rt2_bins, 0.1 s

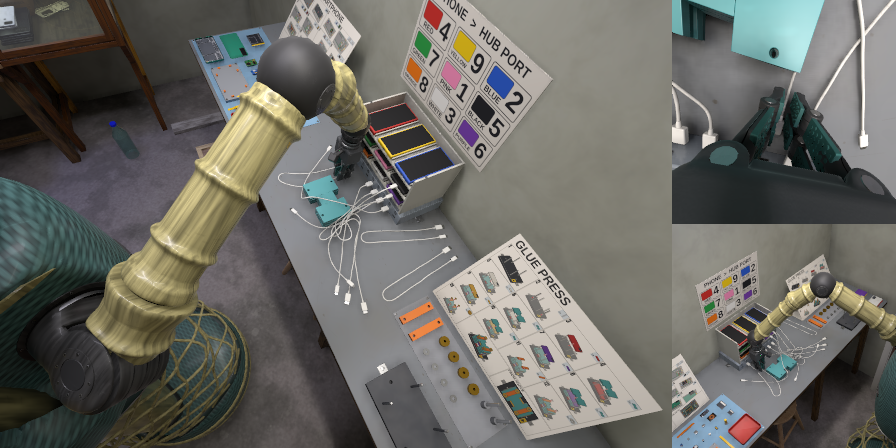R 829 -173 19, -6 2 -100, 44 90 -1, 11. Base. Camera 191 -501 943, 44 21 -87, 59 -80 10

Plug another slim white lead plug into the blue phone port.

0 127 128 136 128 128 128 255 128 128 128
